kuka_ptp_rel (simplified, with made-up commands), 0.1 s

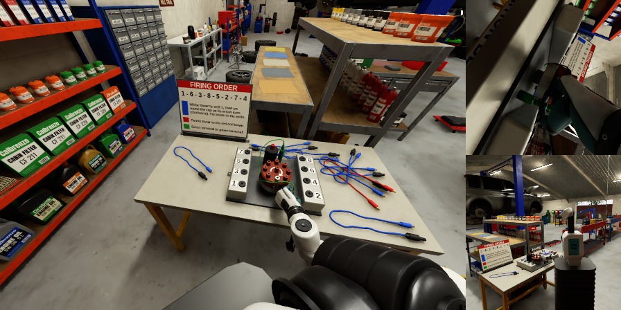R joints -50 47 122 -54 -53 29, 276 -453 72, 29 -88 -38, 94 34 -7, 1, tips 17 34 108, 18 56 109, 7 45 63, -10 43 56, -22 42 51. Torso joints 365. Base. Head -30 42. Camera 72 -46 651, 63 -37 -69, -50 -87 1

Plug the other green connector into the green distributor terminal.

PTP_REL {A1 -0.01, A2 1.22, A3 1.48, A4 4.27, A5 -1.54, A6 -0.14}
GRIP(0.0)
